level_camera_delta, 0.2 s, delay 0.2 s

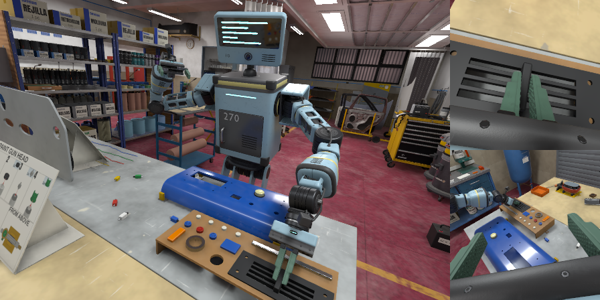R -221 27 1066, 38 29 -88, -91 -5 -41, 110. L 171 457 410, -37 68 -63, -87 0 50, 12. Base. Camera 479, 3 33 94, 100 -8 0

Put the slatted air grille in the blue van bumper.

R500500500 L500486500500500500488 B500500500
